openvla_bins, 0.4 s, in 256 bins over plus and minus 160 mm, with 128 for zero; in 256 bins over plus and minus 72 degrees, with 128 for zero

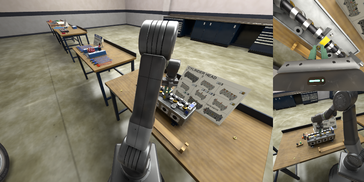R 237 6 766, 0 75 66, 100 5 -5, 14. Base. Camera 703, 0 -75 -66

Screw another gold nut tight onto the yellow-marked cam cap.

128 128 128 128 128 128 68 128 128 128
